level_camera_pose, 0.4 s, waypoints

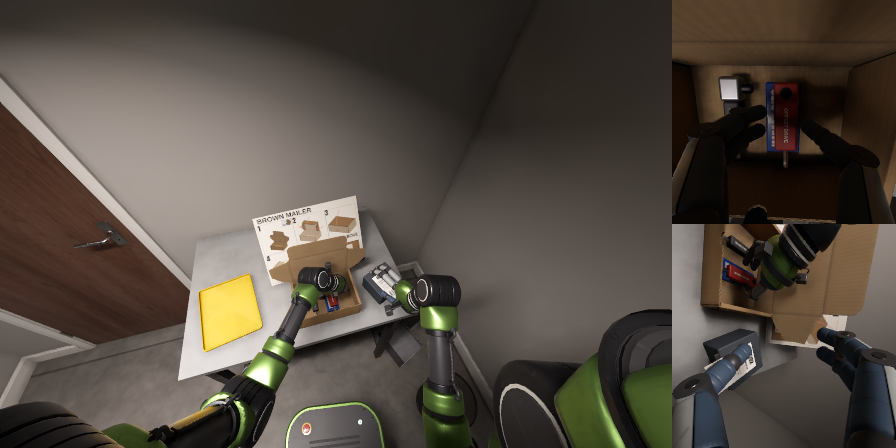R 140 695 363, -51 56 66, -34 -83 44, 72, tips 0 -45 146, 12 44 146, -12 44 146. L -20 886 418, -10 98 20, 98 6 19, 38, tips 0 27 145, 12 -27 147, -12 -28 146. Base. Camera 941, 0 75 66, 100 0 0
R535674341449556566466417544072t500500500i500500500m500500500 L495722354490598520598506519038t500500500i500500500m500500500 B500500500

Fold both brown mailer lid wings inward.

R524669348455552572471415544072t500499500 L484709349487592537596520483050t500507500i500494500m500496500
